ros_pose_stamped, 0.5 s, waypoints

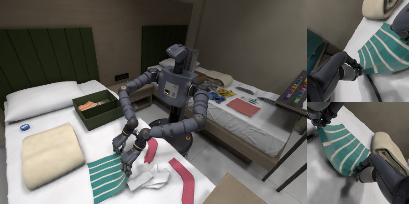R 672 -18 608, 3 1 -100, 96 -27 2, 0, tips 15 40 125, 21 53 126, 2 50 125, -13 47 122, -28 49 109. L 747 138 669, 19 22 -96, -93 36 -10, 0, tips 15 -40 125, 22 -55 127, 5 -53 125, -13 -47 121, -28 -49 109. Base. Camera 1055 478 1437, -68 -47 -56, -60 79 7
right_pose: {position: {x: 0.6716, y: -0.0178, z: 0.6082}, orientation: {x: 0.797, y: 0.604, z: 0.012, w: 0.005}}
right_gripper: {position: 0.0000}
right_thumb: {thumb_x: 0.0154, thumb_y: 0.0396, thumb_z: 0.1250}
right_index: {index_x: 0.0214, index_y: 0.0526, index_z: 0.1263}
right_middle: {middle_x: 0.0016, middle_y: 0.0498, middle_z: 0.1255}
right_ring: {ring_x: -0.0128, ring_y: 0.0466, ring_z: 0.1219}
right_little: {little_x: -0.0279, little_y: 0.0485, little_z: 0.1087}
left_pose: {position: {x: 0.7474, y: 0.1380, z: 0.6690}, orientation: {x: -0.563, y: 0.813, z: 0.036, w: 0.142}}
left_gripper: {position: 0.0000}
left_thumb: {thumb_x: 0.0151, thumb_y: -0.0405, thumb_z: 0.1248}
left_index: {index_x: 0.0220, index_y: -0.0548, index_z: 0.1269}
left_middle: {middle_x: 0.0050, middle_y: -0.0534, middle_z: 0.1253}
left_ring: {ring_x: -0.0125, ring_y: -0.0472, ring_z: 0.1215}
left_little: {little_x: -0.0277, little_y: -0.0493, little_z: 0.1089}
base: {forward: 0.0000, left: 0.0000, turn_left: 0.000}

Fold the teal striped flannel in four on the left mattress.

right_pose: {position: {x: 0.6741, y: -0.0351, z: 0.6442}, orientation: {x: 0.781, y: 0.624, z: -0.001, w: 0.034}}
right_thumb: {thumb_x: 0.0214, thumb_y: 0.0830, thumb_z: 0.1000}
right_index: {index_x: 0.0184, index_y: 0.0256, index_z: 0.1123}
right_middle: {middle_x: 0.0047, middle_y: 0.0389, middle_z: 0.1190}
right_ring: {ring_x: -0.0128, ring_y: 0.0474, ring_z: 0.1219}
right_little: {little_x: -0.0277, little_y: 0.0484, little_z: 0.1087}
left_pose: {position: {x: 0.7467, y: 0.1350, z: 0.6842}, orientation: {x: -0.557, y: 0.819, z: 0.025, w: 0.136}}
left_thumb: {thumb_x: 0.0210, thumb_y: -0.0822, thumb_z: 0.1004}
left_index: {index_x: 0.0181, index_y: -0.0273, index_z: 0.1135}
left_middle: {middle_x: 0.0050, middle_y: -0.0425, middle_z: 0.1196}
left_ring: {ring_x: -0.0125, ring_y: -0.0470, ring_z: 0.1214}
left_little: {little_x: -0.0276, little_y: -0.0492, little_z: 0.1089}
base: {forward: 0.0001, left: 0.0000, turn_left: 0.000}
